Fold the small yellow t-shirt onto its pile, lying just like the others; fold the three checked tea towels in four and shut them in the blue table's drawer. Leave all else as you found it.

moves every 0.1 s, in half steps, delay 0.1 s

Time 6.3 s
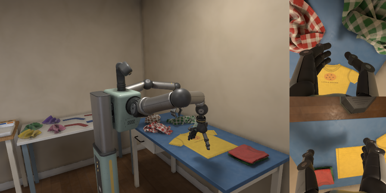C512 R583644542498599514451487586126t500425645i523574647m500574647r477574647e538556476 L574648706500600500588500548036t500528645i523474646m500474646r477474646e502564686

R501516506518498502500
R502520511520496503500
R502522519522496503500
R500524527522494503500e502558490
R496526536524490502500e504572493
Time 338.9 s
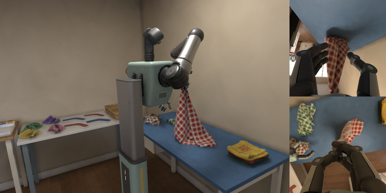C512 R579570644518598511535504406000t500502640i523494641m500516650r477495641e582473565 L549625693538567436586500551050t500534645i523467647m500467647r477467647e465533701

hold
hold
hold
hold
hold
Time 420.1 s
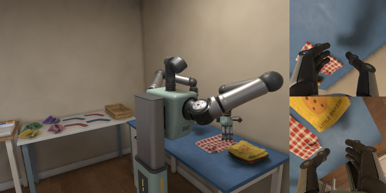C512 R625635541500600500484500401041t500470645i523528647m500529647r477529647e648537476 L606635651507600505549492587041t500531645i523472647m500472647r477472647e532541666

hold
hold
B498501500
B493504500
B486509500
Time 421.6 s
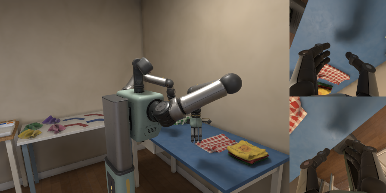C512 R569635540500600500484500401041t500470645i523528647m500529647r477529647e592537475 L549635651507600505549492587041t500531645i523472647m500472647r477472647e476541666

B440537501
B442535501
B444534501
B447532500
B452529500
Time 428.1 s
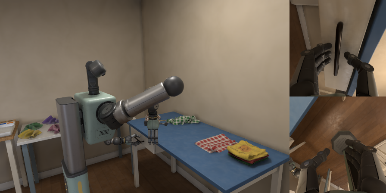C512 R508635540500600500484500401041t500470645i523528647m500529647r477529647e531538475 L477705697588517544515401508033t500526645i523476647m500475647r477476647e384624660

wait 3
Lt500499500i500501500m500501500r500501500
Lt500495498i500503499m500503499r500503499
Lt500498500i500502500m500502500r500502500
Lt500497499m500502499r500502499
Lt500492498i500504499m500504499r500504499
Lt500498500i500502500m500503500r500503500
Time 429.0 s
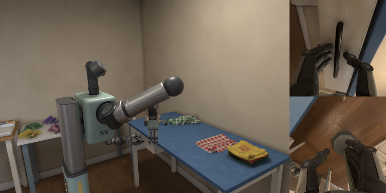C512 R508635540500600500484500401041t500470645i523528647m500529647r477529647e531538475 L477704697588517544515401508028t500523644i523478647m500478646r477478646e384624660

Lt500497500i500502500m500502500r500502500
Lt500491497i500506499m500505499r500505499
Lt500500501i500502500m500502500r500501500
Lt500499500m500501500
Lt500495499i500503499m500503499r500503499
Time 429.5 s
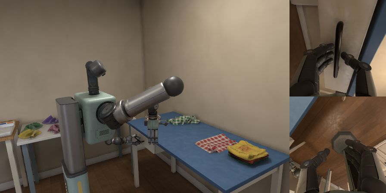C512 R508635540500600500484500401041t500470645i523528647m500529647r477529647e531538475 L477704697588517544515401508017t500517644i523483646m500482646r477482646e384624660

L500498498t500502501i500499500m500499500r500499500
Lt500497500i500502500m500502500r500502500
Lt500503502i500499501m500499501r500499501
Lt500500501i500502501m500502501r500502501
Lt500495498i500503499m500502499r500502499
Lt500500501i500501500m500500501r500500501
Lt500499500i500501500m500501500r500501500
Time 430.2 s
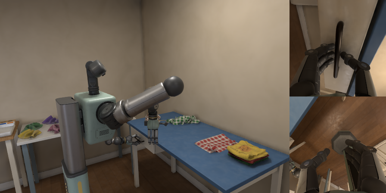C512 R508635540500600500484500401041t500470645i523528647m500529647r477529647e531538475 L477705697588517544515401508014t500515644i523485646m500484647r477484647e385624660

Lt500495498i500503499m500503499r500503499
Lt500499501i500502501m500502500r500502500
Lt500498500i500501500m500501500r500501500
Lt500493497i500503499m500504499r500504499
Lt500501500i500501500m500501500r500502500
Lt500498500i500502500m500501500
Lt500494498i500504499m500503499r500502499
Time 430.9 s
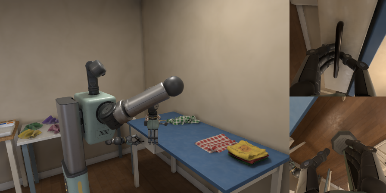C512 R508635540500600500484500401041t500470645i523528647m500529647r477529647e531538475 L477705697588517544515401508006t500511643i523488646m500487646r477488646e385624660

Lt500501502i500501501m500501501r500501501
Lt500500501i500501500m500501500r500501500
Lt500495498i500503499m500503499r500504499
Lt500500501i500502500m500501500r500501500
Lt500498501i500503501m500503501r500503501
Li500503501r500502501
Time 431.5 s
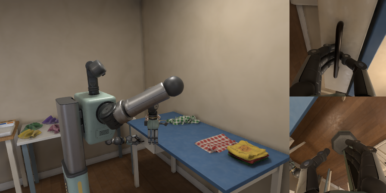C512 R508635540500600500484500401041t500470645i523528647m500529647r477529647e531538475 L477705697588517544515401508000t500508643i523492646m500490646r477490646e385624660

Lt500498501i500504500m500504500r500504500
Lm500505500r500505500
Lt500494498i500503499m500504499r500503499
Lt500485492i500507497m500509496r500507497
Lt500490495i500505498m500506497r500504498
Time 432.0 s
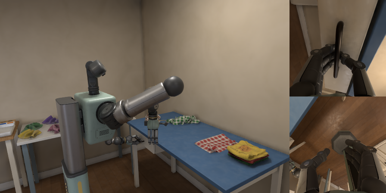C512 R508635540500600500484500401041t500470645i523528647m500529647r477529647e531538475 L477705697588517544515401508000t500506645i523496646m500492647r477495646e385624660

Lt500498499i500500501m500503498r500499500
L497498497m500504498
L491498494i500497501m500504499
L482498490t500499499i500499500
L473498485
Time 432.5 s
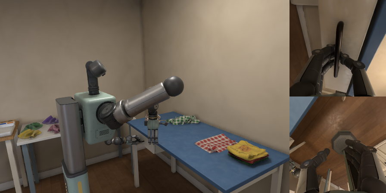C512 R508635540500600500484500401041t500470645i523528647m500529647r477529647e531538475 L476705696588517544515401508000t500505644i523497646m500491647r477496645e383624660

L464500479t500495497i500502499m500505498r500502500
L453500473t500484492i500509496m500509496r500509497
L442500468t500474486i500515493m500513494r500515493e479494501
L438500467t500474485
L440500467t500476486
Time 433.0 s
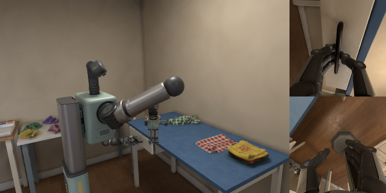C512 R508635540500600500484500401041t500470645i523528647m500529647r477529647e531537475 L467704692588517545515401508000t500507645i523496647m500494646r477494647e379623661

L441502470i500513493m500512494
L443502470t500479488e467500492
L443502470e462502489
L443502470e460502487
L441502470e462502487
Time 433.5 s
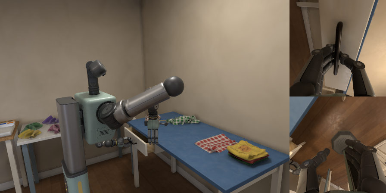C512 R508635540500600500484500401041t500470645i523528647m500529647r477529647e531537475 L455704685588517545515401508000t500505644i523497646m500494646r477496646e370622659

L441502470e462500487
L441502470e462500485
L441502470e464500485
L443502470e466500486
L445502473e467500484
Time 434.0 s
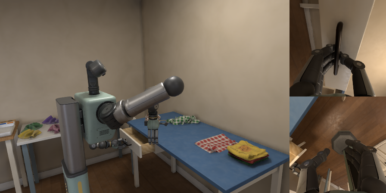C512 R508635540500600500484500401041t500470645i523528647m500529647r477529647e531538475 L442704679588517545515401508000t500505644i523497646m500494646r477496646e361622655

L449502474e467500484
L458502480e473500485
L469502484e480500489
L478502489
hold
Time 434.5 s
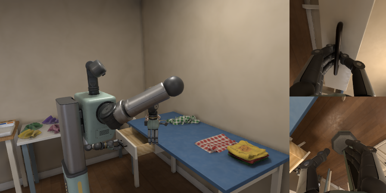C512 R508635540500600500484500401041t500470645i523528647m500529647r477529647e531538475 L434704675588517545515401508000t500505644i523498646m500494646r477496645e356622652

hold
hold
L476502488
L465502484i500510495e478496489
L459502480e469498482
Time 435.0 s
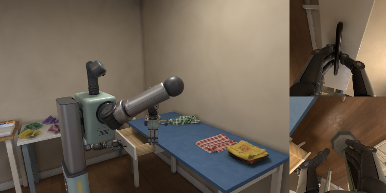C512 R508635540500600500484500401041t500470645i523528647m500529647r477529647e531538475 L432704673588517545515401508000t500505644i523498645m500494646r477496645e354622652

L459502480e471498483
L461502481e475498484
L463502481e477498484
L472502487
hold
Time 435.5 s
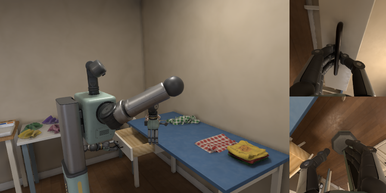C512 R508635540500600500484500401041t500470645i523528647m500529647r477529647e531538475 L425704670588517545515401508000t500505644i523498645m500493647r477497645e348622648

hold
hold
L479500491
L473500485
L467500484e482498488
L467500484e479498485
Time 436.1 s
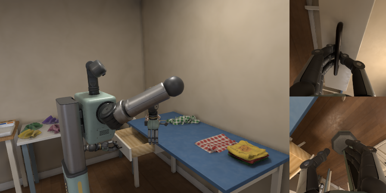C512 R508635540500600500484500401041t500470645i523528647m500529647r477529647e531538475 L422704669588517545515401508000t500505644i523498645m500493647r477497645e346622647

L467500484e482498488
L471500485e486498491
L478500491
hold
hold
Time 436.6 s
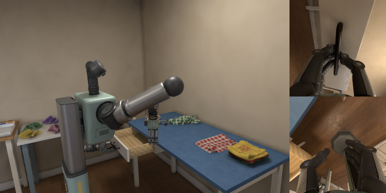C512 R508635540500600500484500401041t500470645i523528647m500529647r477529647e531538475 L418704667588517545515401508000t500505644i523498645m500493647r477497645e344622645

L489500495
L487502495
L483502492
L478500489e488498491
L474502488e484498488
L474502488e486498489
L474502488e486498489
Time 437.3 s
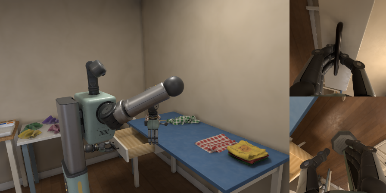C512 R508635540500600500484500401041t500470645i523528647m500529647r477529647e531538475 L416704666588517545515401507000t500505644i523498645m500493647r477497645e342621643

L476502488e488498491
L479502491e491498494
hold
hold
hold
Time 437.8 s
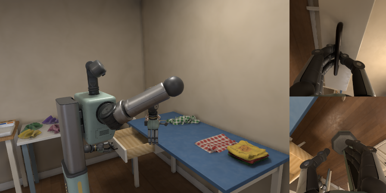C512 R508635540500600500484500401041t500470645i523528647m500529647r477529647e531538475 L414704664588517545515401507000t500505644i523498645m500493647r477497645e340621642

L483502492
L478502489
L474502488e485498486
L474502488e483496484
L472502487e485496486
L474502488e488498489
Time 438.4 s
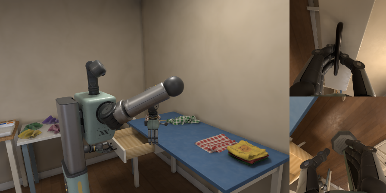C512 R508635540500600500484500401041t500470645i523528647m500529647r477529647e531538475 L411704663588517545515401507000t500505644i523498645m500493647r477497645e337621639

Le491498494
hold
hold
hold
L483502492
L476502488i500508496r500511494
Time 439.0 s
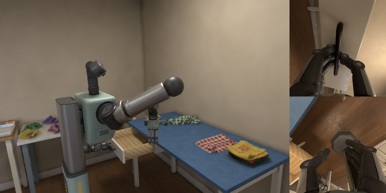C512 R508635540500600500484500401041t500470645i523528647m500529647r477529647e531538475 L409704662588517545515401507000t500505644i523498645m500493647r477497645e336621638

L474502488e485498484
L474502488e484496482
L474502488e485496484
L474502488e489498487
L479502491e492498492
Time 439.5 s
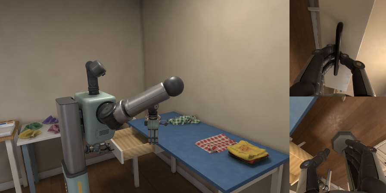C512 R508635540500600500484500401041t500470645i523528647m500529647r477529647e531538475 L406704660588517545515401507000t500505644i523498645m500493647r477497645e333620635

hold
hold
hold
L483502492
L478502491
L474502488e485496484
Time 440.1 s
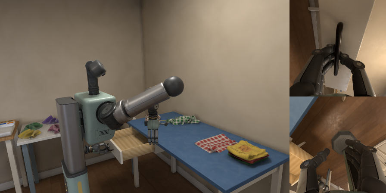C512 R508635540500600500484500401041t500470645i523528647m500529647r477529647e531538475 L404704659588517545515401507000t500505644i523498645m500493647r477497645e333620634

L472502487e484496482
L472502487e486496482
L474502488e487498485
hold
hold
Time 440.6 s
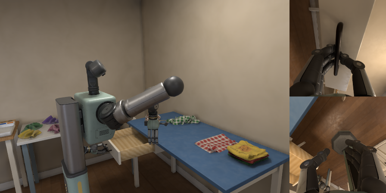C512 R508635540500600500484500401041t500470645i523528647m500529647r477529647e531538475 L400705658588517545515401507000t500505644i523499645m500493647r477497645e330620631

hold
Lt500489494i500504498m500507497r500505497
L491502496t500501500i500500501m500501500r500501500e494498492
L492502498i500499500m500499500r500499500e492496490
Lm500500499e492498490
L497500497m500500499
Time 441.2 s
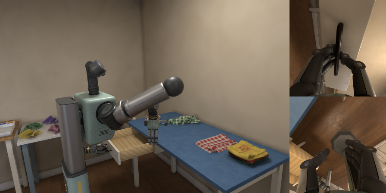C512 R508635540500600500484500401041t500470645i523528647m500529647r477529647e531538475 L400705658588517545515401507000t500508645i523497646m500491647r477496646e328619629

L499500498e494498492
Lt500501499i500497499m500497500r500498499e492498490
L499500498i500498500m500499500
L500500498t500504499i500493500m500495500r500494500
L502498499t500509499i500490501m500493500r500491501
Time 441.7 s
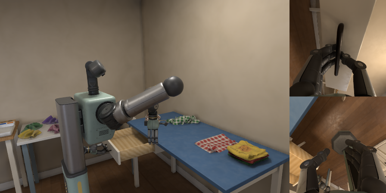C512 R508635540500600500484500401041t500470645i523528647m500529647r477529647e531538475 L400705658588517545515401508002t500509644i523495645m500490646r477494645e327619628

Lt500514499i500487501m500490500r500488501
L500498500t500513500i500487501m500489500r500487501
Lt500510501i500489501m500491500r500489501
Lt500506501m500495500
L499498498
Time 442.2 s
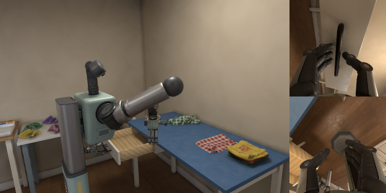C512 R508635540500600500484500401041t500470645i523528647m500529647r477529647e531538475 L400705658588517545515401508029t500523644i523479647m500477646r477478646e328619628

L489498493
L480498487e489498485
Le484496474
L493498494e479494466
L499498498e478494464
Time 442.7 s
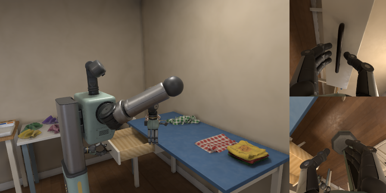C512 R508635540500600500484500401041t500470645i523528647m500529647r477529647e531537475 L398705656588517545515401508031t500525645i523477647m500476646r477476646e324618623

Le477496460
Le479496458
Le479496456
Le482498455
Le484498453
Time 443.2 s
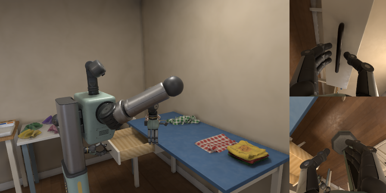C512 R508635540500600500484500401041t500470645i523528647m500529647r477529647e531538475 L398705656588517545515401507032t500525645i523477647m500476646r477476646e319617612

Le488500454
Le490502455
Le493504453
Le495506452
Le498508454
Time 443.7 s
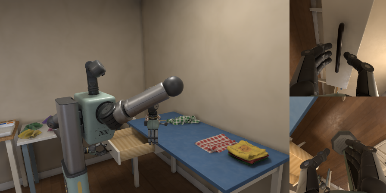C512 R508635540500600500484500401041t500470645i523528647m500529647r477529647e531538475 L398705656588517545515401507032t500525645i523477647m500476646r477476646e317618599

Le500510455
L497498497t500501500i500499500m500499500r500499500e502508455
L477494486e496494464
L455488475e488478474
L461474481i500499500e483470477
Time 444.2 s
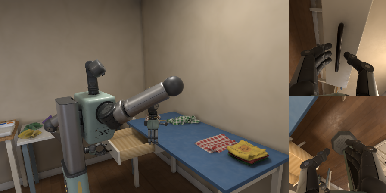C512 R508635540500600500484500401041t500470645i523528647m500529647r477529647e531538475 L394704655588517545515401508033t500526645i523476647m500475646r477476646e315617588

L483460492499500498500e491480440
L496440499e507496401
L499426498e520504390
L499416496500500500500e525502403
L501404496498500500500e527500412
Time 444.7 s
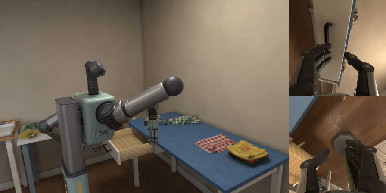C512 R508635540500600500484500401041t500470645i523528647m500529647r477529647e531538475 L390689653587517545515401508033t500526645i523475647m500475646r477475646e318616566

L500402498e526498426
L499410498e524498442
L506426501500500500500e524504458
L525444508500498502500e530522468
L545456517501498504500e542546477
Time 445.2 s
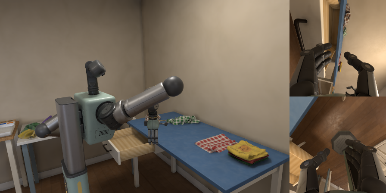C512 R508635540500600500484500401041t500470645i523528647m500529647r477529647e531538475 L391667653587519546516402509033t500526645i523475647m500475646r477475646e325617550

L568464524501498506500e547562493
L585466530500496508500e539558509
L593470532500496508500e525550524
L596470531498496510500e518546539
L592472530495498513500
